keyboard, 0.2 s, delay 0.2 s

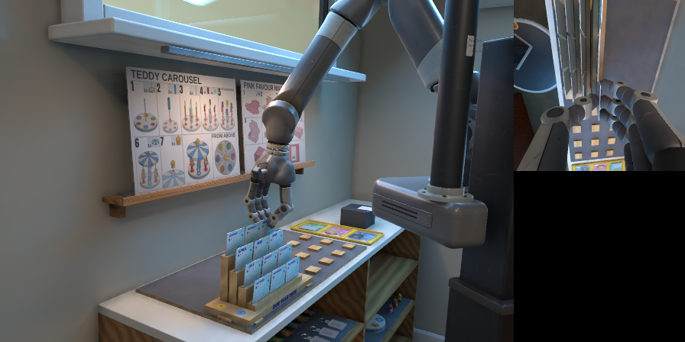R 37 291 1120, -10 99 6, -82 -12 55, 0, tips 0 -12 176, 30 9 178, 0 9 178, -30 9 178. Base. Camera 478, 0 14 99, 100 -3 0

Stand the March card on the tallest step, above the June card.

> z7 thumb 0 -2 0 index 0 1 0 middle 0 1 0 ring 0 2 0
